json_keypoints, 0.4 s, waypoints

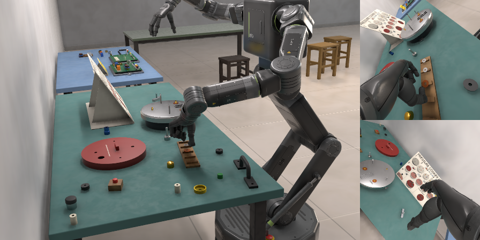R 394 -346 358, 0 0 -100, 94 34 0, 96, tips 15 -12 123, 21 106 124, 4 106 125, -13 107 122, -28 104 102. L 490 311 42, 0 0 -100, -20 98 0, 18, tips 17 -23 107, 17 -70 107, 6 -43 74, -10 -40 66, -21 -39 59. Base. Camera 840 1575 609, -24 -91 -34, -96 27 -5
{"right": {"points": [393.5, -345.6, 478.3, 339.1, -365.4, 358.2, 448.2, -325.8, 358.4], "thumb": [15.0, -12.1, 123.0], "index": [21.1, 105.7, 124.2], "middle": [4.0, 106.4, 125.3], "ring": [-12.5, 106.8, 121.6], "little": [-28.2, 104.4, 102.2]}, "left": {"points": [490.0, 311.1, 161.9, 486.3, 329.9, 41.9, 494.0, 292.2, 41.9], "thumb": [16.6, -23.2, 106.7], "index": [16.9, -70.3, 107.4], "middle": [6.5, -43.1, 74.1], "ring": [-9.7, -40.4, 65.9], "little": [-21.3, -39.3, 59.4]}, "base": [0.0, 0.0, 0.000]}

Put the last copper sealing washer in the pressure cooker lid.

{"right": {"points": [393.9, -345.8, 478.1, 339.5, -365.5, 358.0, 448.5, -325.9, 358.1], "thumb": [14.9, -12.0, 123.1], "index": [21.1, 105.6, 124.2], "middle": [3.9, 106.3, 125.3], "ring": [-12.6, 106.7, 121.6], "little": [-28.2, 104.3, 102.2]}, "left": {"points": [490.8, 310.5, 129.9, 487.0, 329.7, 9.9, 494.9, 291.3, 9.9], "thumb": [16.6, -24.7, 106.2], "index": [16.8, -68.8, 107.4], "middle": [6.5, -43.1, 74.2], "ring": [-9.7, -40.6, 65.9], "little": [-21.1, -39.3, 59.4]}, "base": [-0.1, 0.2, 0.000]}
